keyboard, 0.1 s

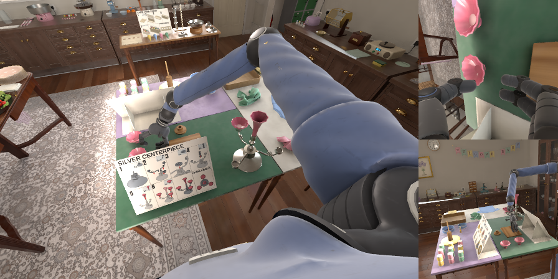R -352 782 619, -53 83 -18, 81 55 20, 44, tips 0 -34 159, 15 33 161, -15 32 160. Base. Head -24 49. Camera 878, -1 76 65, 100 2 0

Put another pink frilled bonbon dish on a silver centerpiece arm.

> a5 f5 s2 q1 x1
